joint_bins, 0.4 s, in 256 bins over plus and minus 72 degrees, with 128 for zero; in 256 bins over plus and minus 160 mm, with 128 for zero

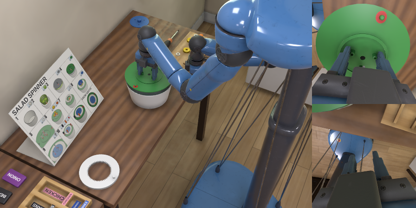R joints -24 -13 118 0 -105 0, 328 -107 95, 0 0 -100, 41 -91 0, 40. L joints -26 21 88 0 -109 117, 509 5 154, 0 0 -100, 100 1 0, 62. Torso joints 832. Base. Camera -179 1187 1458, 32 -59 -74, -88 -48 0

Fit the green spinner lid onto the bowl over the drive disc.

128 128 128 128 128 128 108 128 128 127 128 129 128 142 128 128 128 128
